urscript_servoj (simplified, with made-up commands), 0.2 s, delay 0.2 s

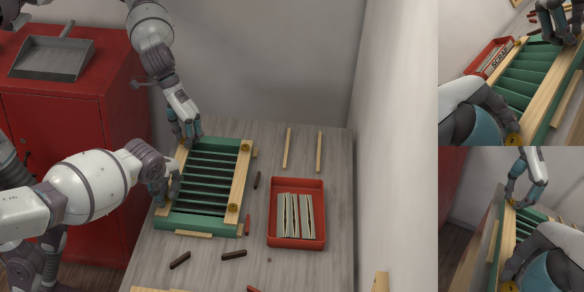R joints 94 52 -97 116 82 -41 -18, 560 -76 65, 0 -1 -100, 20 98 -1, 15, tips 18 38 153, 34 73 154, 9 74 154. L joints 65 65 -70 130 36 -57 44, 540 184 65, 0 2 -100, -88 47 1, 19, tips 22 -37 153, 33 -79 155, 9 -75 154. Torso joints 496. Base. Camera 986 -1156 1167, -19 76 -63, 97 24 -1
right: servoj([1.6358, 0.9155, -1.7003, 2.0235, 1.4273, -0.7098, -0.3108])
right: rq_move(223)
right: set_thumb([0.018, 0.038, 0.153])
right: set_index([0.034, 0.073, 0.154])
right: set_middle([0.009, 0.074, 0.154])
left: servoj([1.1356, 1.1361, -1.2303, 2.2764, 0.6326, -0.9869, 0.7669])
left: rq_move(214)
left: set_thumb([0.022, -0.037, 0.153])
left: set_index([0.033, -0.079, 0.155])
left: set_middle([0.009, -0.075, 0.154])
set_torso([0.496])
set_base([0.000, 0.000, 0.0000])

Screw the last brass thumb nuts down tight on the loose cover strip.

right: servoj([1.5220, 0.9426, -1.6153, 2.1554, 0.8376, -0.8167, 0.5403])
right: rq_move(255)
right: set_thumb([0.026, 0.063, 0.144])
right: set_index([0.032, 0.062, 0.150])
right: set_middle([0.008, 0.062, 0.149])
left: servoj([1.2740, 1.1684, -1.3305, 2.1476, 1.1935, -0.7505, -0.0606])
left: rq_move(251)
left: set_thumb([0.022, -0.046, 0.151])
left: set_index([0.032, -0.071, 0.153])
left: set_middle([0.008, -0.068, 0.152])
set_base([0.000, 0.000, 0.0001])
